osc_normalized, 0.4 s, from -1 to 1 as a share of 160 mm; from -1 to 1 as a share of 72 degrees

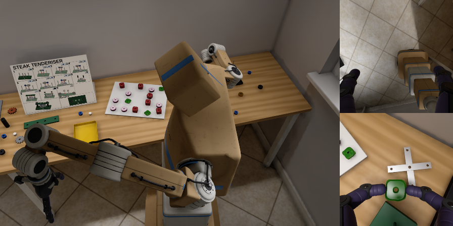R -48 -674 113, 32 -35 -88, -74 -67 -1, 30, tips 0 -24 130, 0 22 130. L 482 256 421, 0 0 -100, 0 -100 0, 126, tips 0 75 146, 0 -74 147. Base. Camera 124 649 1336, -2 -64 -77, -100 2 1

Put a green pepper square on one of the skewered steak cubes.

[-0.475, -0.237, 0.119, 0.003, 0.004, -0.215, 0.77, 0.000, 0.010, -0.006, 0.000, -0.016, -0.011, 0.000, 0.000, 0.000, 0.000, 0.000, 0.000, -1.00, 0.000, 0.000, 0.000, 0.000, 0.000, 0.000, 0.000, 0.000, 0.000]
